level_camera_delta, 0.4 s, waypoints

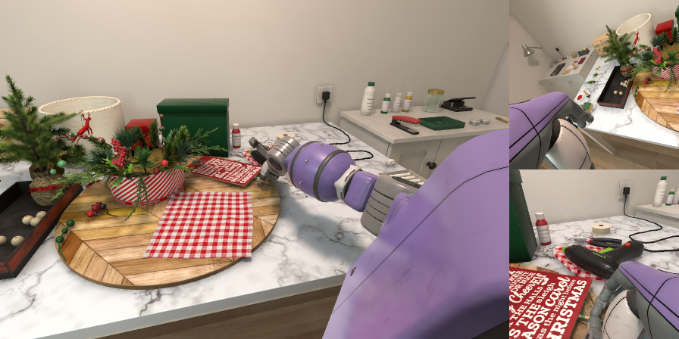R 20 421 728, -47 84 26, 48 0 88, 0, tips 18 38 106, 19 51 108, 7 44 68, -10 40 60. L -210 45 120, 0 100 0, 85 0 -52, 96, tips 15 12 123, 21 -106 124, 4 -106 125, -13 -107 122. Camera 1185, 0 47 88, 100 0 0

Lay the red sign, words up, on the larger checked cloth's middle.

R509480494508500515500t502514491i503487490m500500495r500501497 L500500500
